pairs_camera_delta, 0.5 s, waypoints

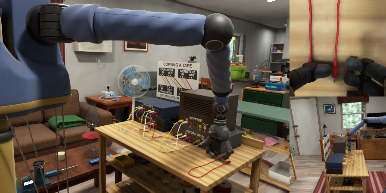R 380 315 1172, -1 99 15, -59 -13 80, 22, tips 0 -23 158, 15 22 160, -15 22 160. Base. Camera 1319, 3 -98 -18

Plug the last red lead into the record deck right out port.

position x=-1 y=+11 z=+2 rotation rx=+0.1 ry=+0.0 rz=-0.1 grip=-15 thumb thumb_x=+0 thumb_y=+6 thumb_z=+0 index index_x=+0 index_y=-9 index_z=+0 middle middle_x=+0 middle_y=-9 middle_z=+0 | base forward=+0 left=+0 turn_left=+0.0
